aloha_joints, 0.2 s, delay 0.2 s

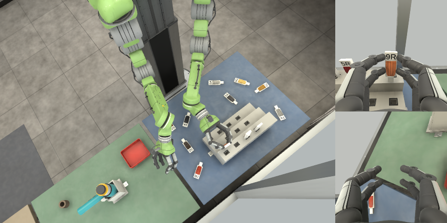R joints 14 -22 41 87 135 75 -48, 536 -404 111, 54 -50 -67, -84 -38 -40, 41, tips 18 -29 146, 18 28 146, -18 29 146, -18 -28 147. L joints -46 5 24 66 92 54 -31, 632 -125 196, 99 -3 -14, -3 -100 -2, 22, tips 18 18 146, 18 -20 146, -18 -19 146, -18 19 146. Torso joints 749. Base. Camera 743 -358 1257, -35 11 -93, 59 80 -13
[-0.806, 0.092, 0.415, 1.156, 1.599, 0.944, -0.532, 0.17, 0.018, 0.018, 0.146, 0.018, -0.020, 0.146, -0.018, -0.019, 0.146, -0.018, 0.019, 0.146, 0.243, -0.390, 0.716, 1.524, 2.360, 1.316, -0.830, 0.33, 0.018, -0.029, 0.146, 0.018, 0.028, 0.146, -0.018, 0.029, 0.146, -0.018, -0.028, 0.147, 0.749, 0.000, 0.000, 0.000]

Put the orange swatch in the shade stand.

[-0.801, 0.237, 0.263, 1.043, 1.295, 0.931, -0.208, 0.06, 0.018, 0.002, 0.139, 0.018, 0.006, 0.135, -0.018, 0.006, 0.135, -0.018, -0.006, 0.135, 0.242, -0.393, 0.717, 1.526, 2.361, 1.316, -0.830, 0.32, 0.019, -0.029, 0.146, 0.018, 0.029, 0.146, -0.018, 0.028, 0.146, -0.018, -0.028, 0.147, 0.749, 0.000, 0.000, 0.000]
